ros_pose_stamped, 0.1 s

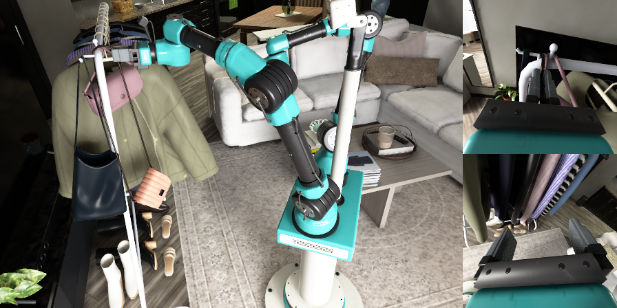R 459 -217 831, 95 6 -31, 24 -78 57, 94. L 653 303 1072, 80 59 8, 59 -80 -2, 5. Camera -84 1087 1360, 35 -75 -56, -92 -38 -7
right_pose: {position: {x: 0.4586, y: -0.2174, z: 0.8305}, orientation: {x: 0.759, y: 0.282, z: 0.562, w: 0.168}}
right_gripper: {position: 0.0940}
left_pose: {position: {x: 0.6533, y: 0.3028, z: 1.0721}, orientation: {x: -0.645, y: -0.205, z: -0.697, w: 0.236}}
left_gripper: {position: 0.0049}

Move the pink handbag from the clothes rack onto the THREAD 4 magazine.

left_pose: {position: {x: 0.6598, y: 0.3080, z: 1.0444}, orientation: {x: -0.645, y: -0.206, z: -0.697, w: 0.236}}
left_gripper: {position: 0.0022}
